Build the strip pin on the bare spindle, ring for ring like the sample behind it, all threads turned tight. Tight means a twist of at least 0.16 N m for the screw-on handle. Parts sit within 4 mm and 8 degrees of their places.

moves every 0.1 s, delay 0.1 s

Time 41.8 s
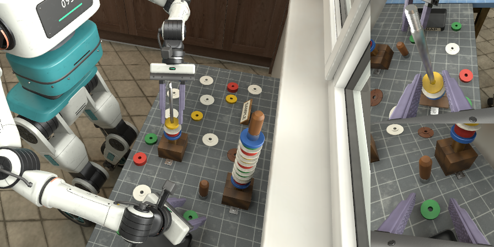C550 R505704343545577545571500429067e406643340 L490678400497577436400500504041e492643516

L500504501500501500500
hold
L500500500
L500500500500500500526
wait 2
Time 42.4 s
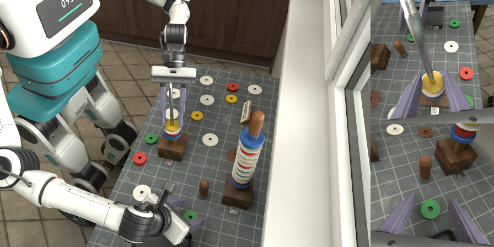C550 R505704343545577545571500429067e406643340 L490680400496577436400500507041e491644517

hold
hold
hold
L501500502
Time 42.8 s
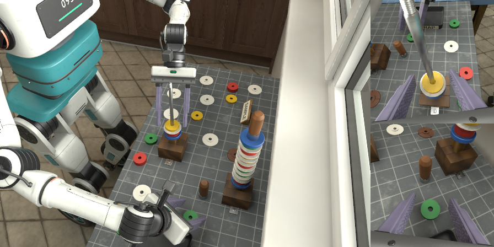C550 R505704343545577545571500429067e406643340 L490680400496577436400500507067e491644517

L504499511
L508499523500499500500
L517501532500497500500
L526504537500496500500
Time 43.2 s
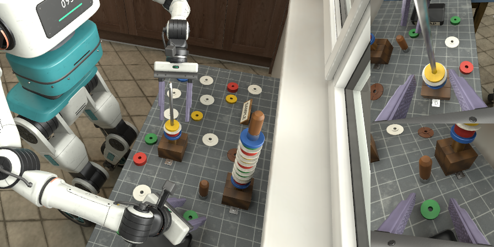C550 R505704343545577545571500429067e406643340 L492679407497577436400500505067e491643522

L532506537500496500500
L536508535500495500500
L537510533500494500500
L538511532500494500500
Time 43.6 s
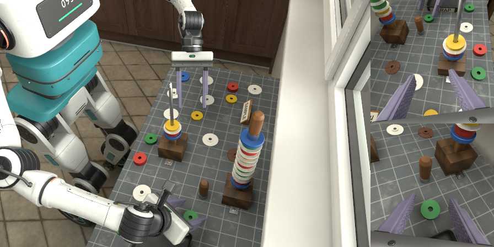C550 R505704343545577545571500429067e406643340 L507682423501576436400500498067e488641537

L538512532500494500500
L538513531500494500500
L538513531501494500500
L538514531501494500500
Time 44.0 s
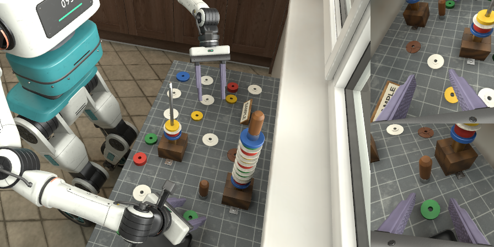C550 R505704343545577545571500429067e406643340 L525688437507576436401500489067e484639546

L538515531500494500500
L538514531500494500500
L539514531500494500500
L539514531500494499500
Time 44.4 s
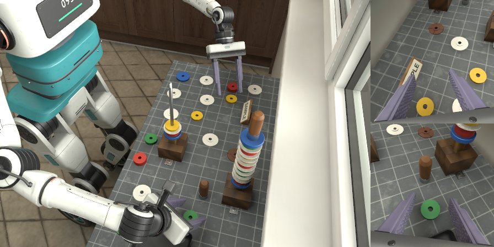C550 R505704343545577545571500429067e406643340 L542694451512577437402499480067e483638549

L538514531501494499500
L537513531501494500500
L537512530500494500500
L535512528500494499500
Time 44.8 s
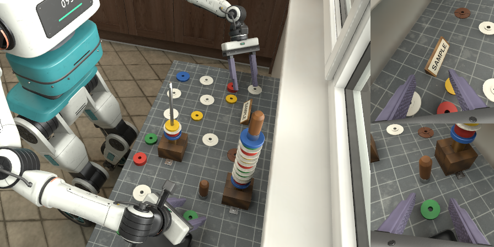C550 R505704343545577545571500429067e406643340 L559700465518577438404499471067e484639547

L528510522501495499500
L520507515501496500500
L510504508
hold
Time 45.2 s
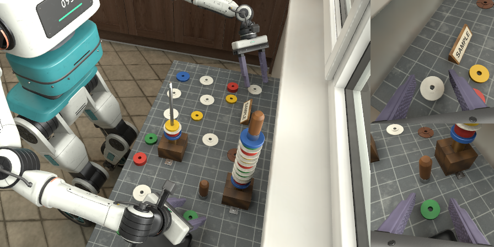C550 R505704343545577545571500429067e406643340 L570704473521577440406499465067e486640541

hold
hold
L500509500
L501517501500500499500
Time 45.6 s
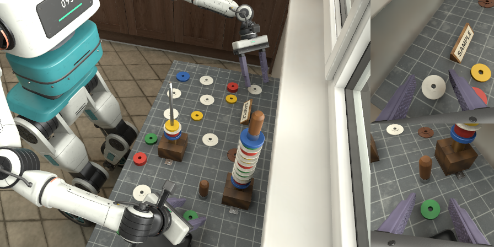C550 R505704343545577545571500429067e406643340 L570705474522577440406500465067e486640541

L501518500
L500515501
L500508500
L500502500
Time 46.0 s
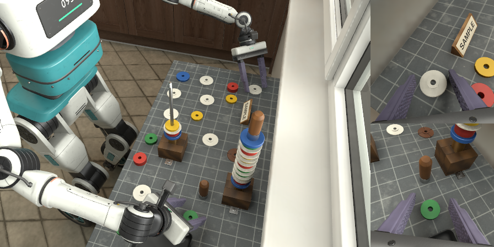C550 R505704343545577545571500429067e406643340 L570712474522577440406500465067e486643539

hold
hold
L500500500500500500460
L500500500500500500460
L500500500500500500460
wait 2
L500500500500500500490
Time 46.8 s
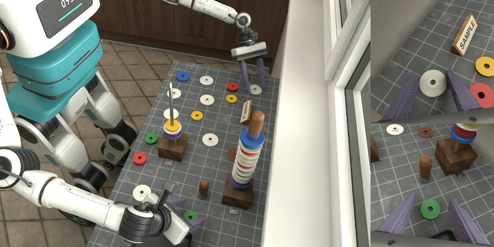C550 R505704343545577545571500429067e406643340 L570712474523577440406500465053e486643538

L499498499500500500490
L496488496500500500490
L492477492
L484468485500501501500
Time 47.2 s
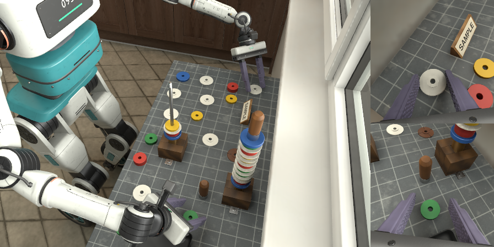C550 R505704343545577545571500429067e406643340 L570710473523577440406500465053e486642540

L477463479
L474463475499502500500
L472465473499502500500
L471466472
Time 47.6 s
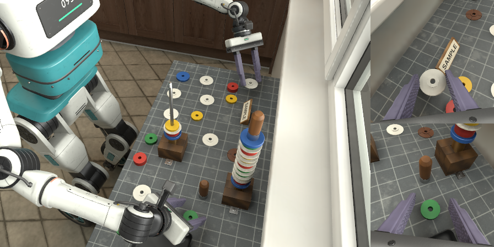C550 R505704343545577545571500429067e406643340 L561694465522577440406501466053e484637548

L470467471500502501500
L469468471
L469469471500502500500
L470468471
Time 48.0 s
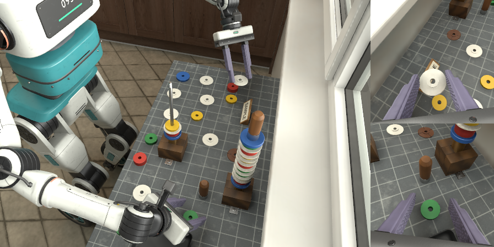C550 R505704343545577545571500429067e406643340 L547680452521577439405500468053e485633550

L470468471499502501500
L470468471
L470468471500502500500
L471466472
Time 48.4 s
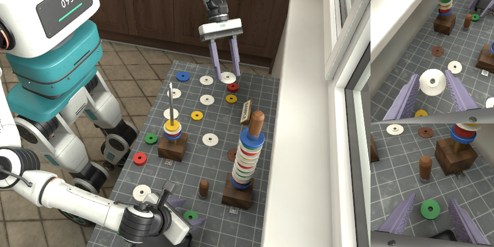C550 R505704343545577545571500429067e406643340 L533665440519577439405500470053e488630547

L472465473e513489481
L472465473500502501500e514486478
L472465473
L471466472
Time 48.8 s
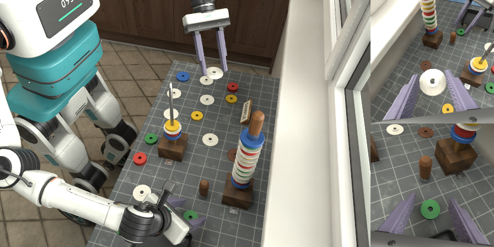C550 R505704343545577545571500429067e406643340 L520650427518577439404500472053e494625537

L470469471499501500500
L467473470499502500500
L465477469500503500500
L465485469
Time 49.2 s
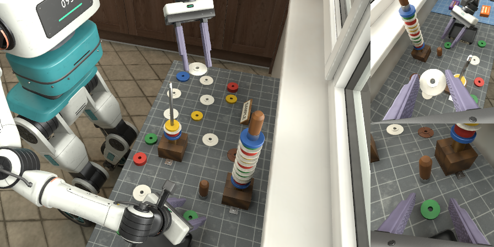C550 R505704343545577545571500429067e406643340 L507636415517577438403500474053e499619523

L466493471499502500500
L473499478
L482502485
L491502493
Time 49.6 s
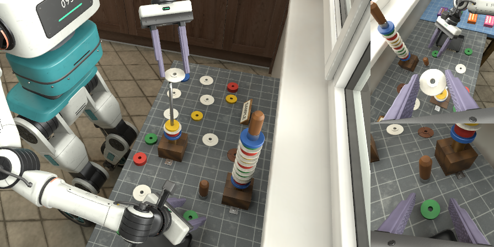C550 R505704343545577545571500429067e406643340 L492632403515577437403500476053e500616509

L498501498500501500500
hold
hold
R500509500 L501502500
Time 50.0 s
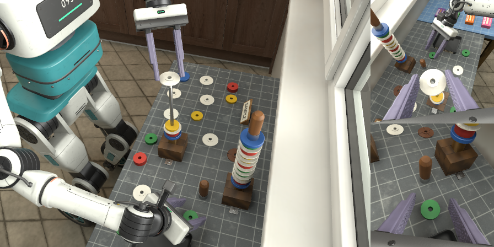C550 R505704343545577545571500429067e406643340 L490632401515576437403500477053e500616506

R499518500 L501504499
R500519500 L501506499
R500514500 L500508500
R500508501 L500514501500504500500
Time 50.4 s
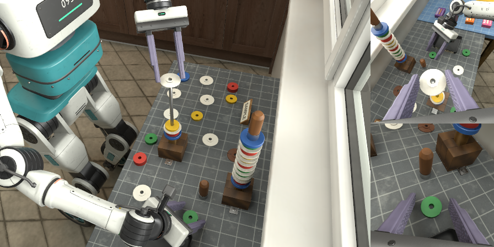C550 R505710343545577546571500429067e407645342 L490634400515576437403500477053e500617507

L500522500500508500500
L500534499500510500500
L499544500500511500500
L499549500500511500500
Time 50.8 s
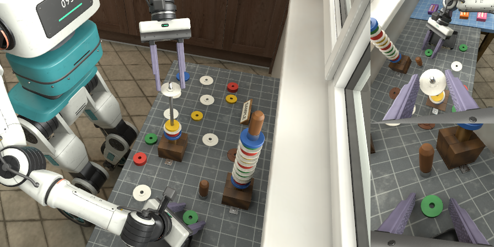C550 R505712343545577545571500429067e408645342 L490644400508577436401500487053e499623510

L500550500500511500500
L499549500500511500500
L499546501500510500500
L500536501500509500500
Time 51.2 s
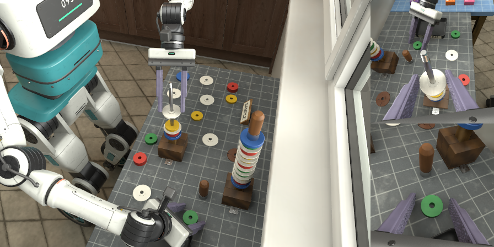C550 R505712343545577545571500429067e408645342 L490666400497577436400500505053e496634516

L499524500500508500500
L499512500500505500500
hold
hold
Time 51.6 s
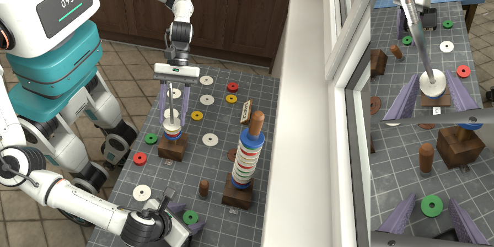C550 R505712343545577545571500429067e408645342 L489678400489576436401500516053e494639517

R500500500500500500460 L500499500500500500515
R500500500500500500460
R500500500500500500460
R500500500500500500460 L501500500
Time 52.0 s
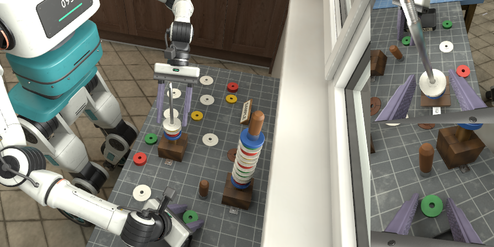C550 R505712343545577545571500429044e408645342 L489678400489576436401500517068e494639517

R500500500500500500490
R500500500500500500490 L500500500
R500498500500500500490 L500500502
R499487503 L501501511500499500500
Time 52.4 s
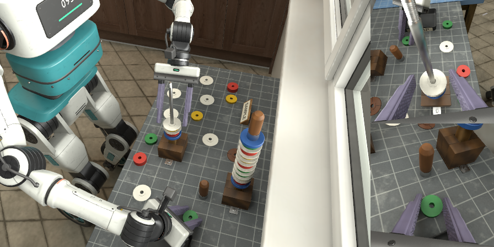C550 R505712343545577545571500429042e408645342 L490678401489576436401500517068e494639517

R498473506500501500500 L501503521500498500500
R496461513500502500500 L501509531500495500500
R494454521501503500500 L500516537500492500500
R493453525501504500500 L498522538500489500500
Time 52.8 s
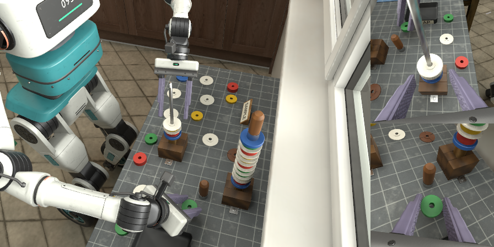C550 R504698347547577544569500427042e402643338 L490681411493576436401500511068e492640527

R493454527501504500500 L497527536501488500500
R492454529501504500500 L496529535501487500500
R492455529501504500500e492491493 L495530534500487500500
R492455529501504500500 L496529532500487500500
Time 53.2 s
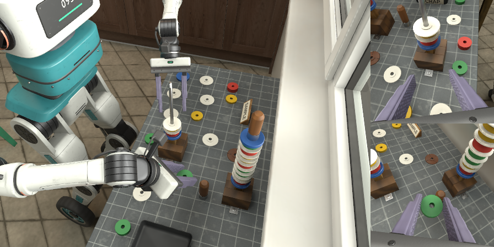C550 R501678359550577540564500423042e394638332 L489693428506577436400500491068e484642544

R493454528501504500500 L496526530500488501500
R493453526500504500500 L497520524500491500500
R493453526500504500500 L498515516500493500500
R493454526501504500500 L499508508
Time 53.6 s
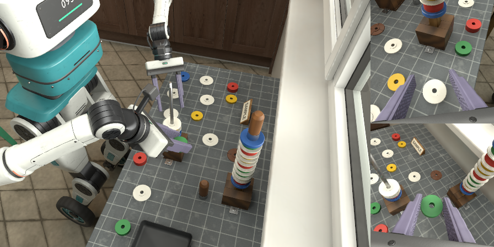C550 R498657371553577537558499419042e393632330 L487703439516576437403500476068e474644556

R492455528501504500500
R492458532500504500500
R492463536500505500500 L500500500
R491473541501505501500
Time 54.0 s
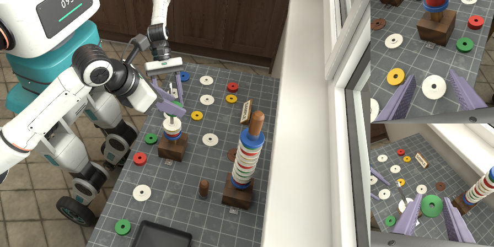C550 R494638385555576533552499415042e400625330 L487704441517576438404500474068e473644557

R491484543501505501500
R493494535500504500500
R496500523
R498502511501500500500
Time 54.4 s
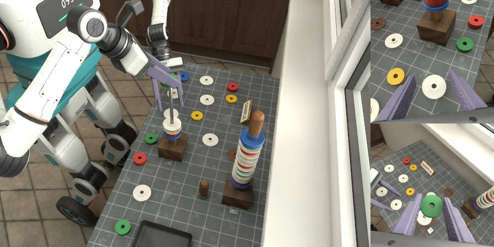C550 R491632401557577529546499411042e410621334 L487704441517576438404500474068e473644557

R499501503501500500500
hold
hold
R503502500 L500509500
R505505501 L500518501
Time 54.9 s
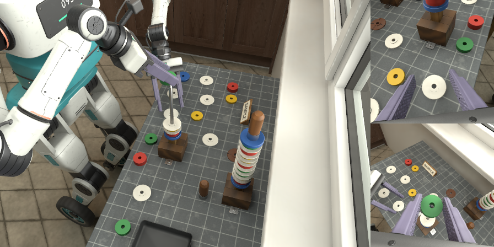C550 R491632403557576530546500411042e411621334 L487704441517576438404500474068e473644557

R504507501 L500518501e499503498
R502509500 L500514500
R500514500500497500500 L500508500
R499521501500493500500
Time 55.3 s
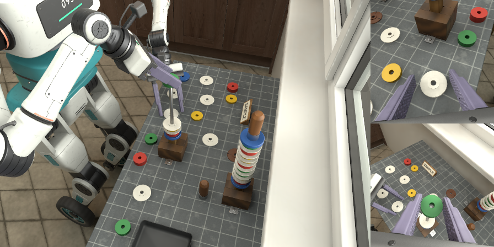C550 R492635403557577530546500411042e411622335 L487711441517576438404500474068e472646557

R499532501500491500500
R500542500500491500500
R500547500500491500500
R499548500500490500500
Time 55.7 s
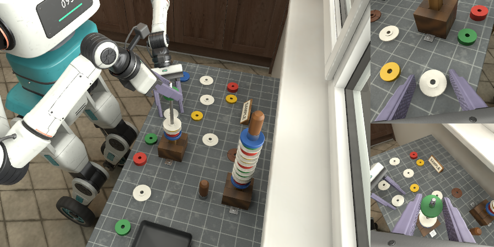C550 R492649404553577537557500418042e406630334 L487712441517576438404500474068e472646557

R499547500500490499500
R499544501500490499500
R500534500500492500500
R500522500500493500500
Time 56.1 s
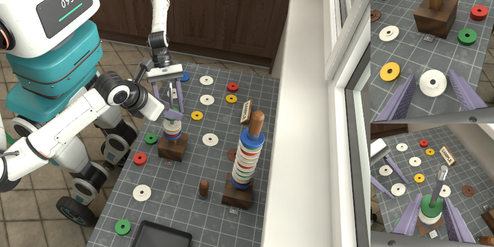C550 R492670404547576545569500428042e399639335 L487712441517576438404500474068e472646557

R499511500
R500503500
hold
hold
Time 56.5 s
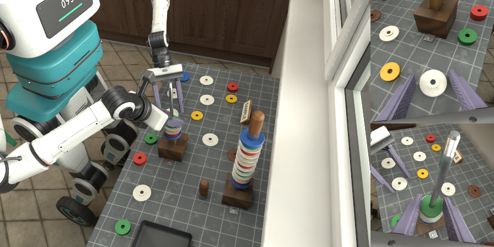C550 R492676404544576547573500432042e398641335 L487712441517576438404500474068e472646557

R500500500500500501525 L500500500501500500460
L500500500501500500460
L500500499500500500460
hold
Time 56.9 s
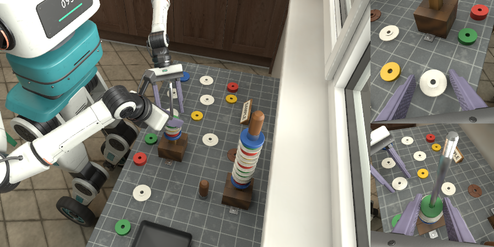C550 R492676404543577547573500432048e399641336 L487712441517577438404500474068e472646556

L500500500
L500500500500500500490
R495499495 L500494500500500500490
R487498485 L500482498500500500490
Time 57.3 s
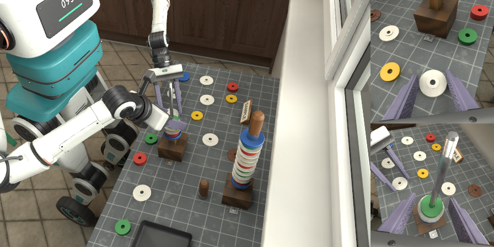C550 R491676404543577547573500432067e399641336 L487712441517577438404500474055e472646556

R479501474500502500500 L501469495
R474507465500505500500 L502461491
R474512459500508500500 L504456487
R477517457500509500500 L504454484
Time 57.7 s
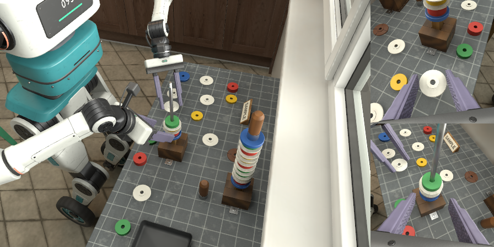C550 R482677391546576545569500428067e386638331 L488697438517577438404500474055e475643555

R480520456500509500500 L504454483500501500500e520491481
R481522455500509500500 L504454482e521490478
R482522454500509500500 L503454482e521489476
R483522454500510500500 L503454483
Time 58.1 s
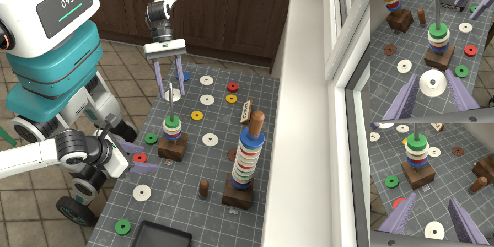C550 R472686371552576538558500419067e366632327 L490676430516577438403500474055e483640547

R483522454500510500500 L504454484
R483523454499509500500 L504454484
R483523455499509501500 L504454484
R483522456500510501500 L504454483500501500500
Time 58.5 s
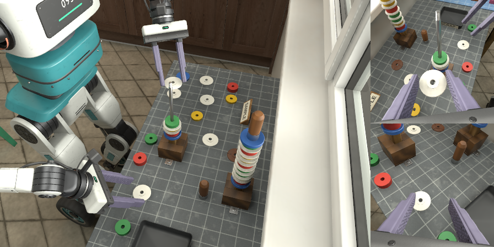C550 R464697351557576530546500411067e355624327 L491655423516577438403500474055e492633535

R485518462500509500500 L503455480
R489514471500506500500 L502458476
R493509482500504500500 L500466471499501499500
R497504493 L497478467
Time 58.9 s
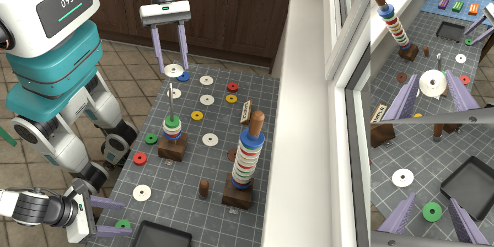C550 R458704336560576523535500406067e350621328 L492636413515577438403500476055e499623520

L495490469
L495498476500501500500
L497502486
L499501495499500500500
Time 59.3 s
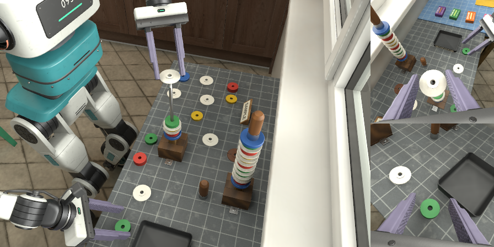C550 R458704335561576522535500406067e350620328 L490632401515577438403500477055e500619505

L500500499
hold
hold
R501508500 L501502499
R501516501 L502504498
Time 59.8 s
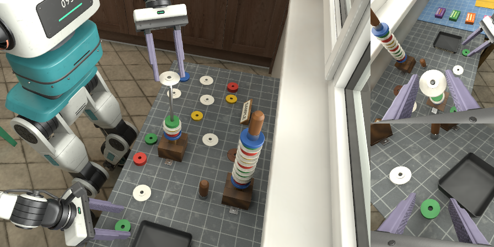C550 R458704335560576522535500406067e350620328 L490633400515577438403500477055e500619504

R500518501 L502506498
R499514500 L500508500
R499507500499500500500 L500513501500503500500
R500502500 L500519500500506500500
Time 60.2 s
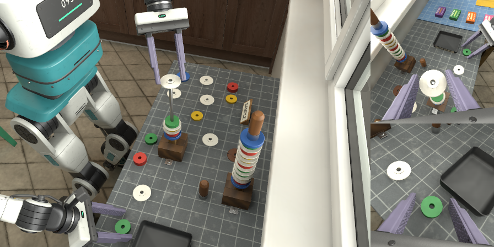C550 R458711335561576523535500406067e351625328 L490635400515577438403500477055e500620505

L499529500500508500500
L499539500500509500500
L499544500500510500500
L500545500500510500500
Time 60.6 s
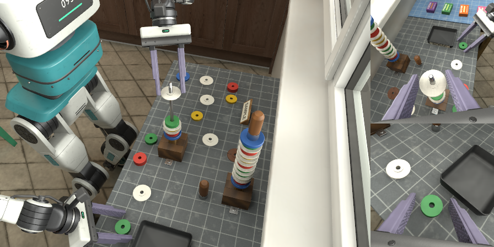C550 R458712335561576522535500406067e351625328 L490648400507577436401500488055e498628510

L500543500500509500500
L499540501500509500500
L499531500500508500500
L499521500500507500500
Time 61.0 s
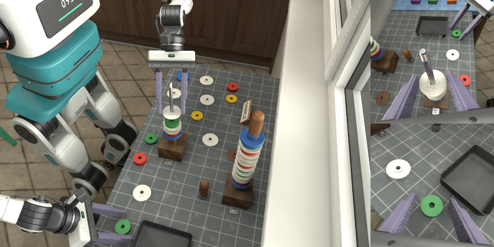C550 R458712335561576522535500406067e351625328 L490667400498577436400500503055e494638515

L500510500
hold
hold
R500500500500500500460 L500500500500500500513
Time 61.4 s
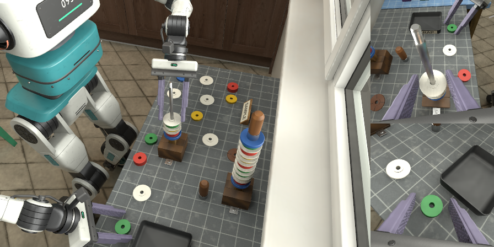C550 R458712335561576522535500406067e351625328 L490673400494577436400500510055e493640516

R500500500500500500460
R500500500500500500460
hold
R500500500500500500460
R500500500500500500460
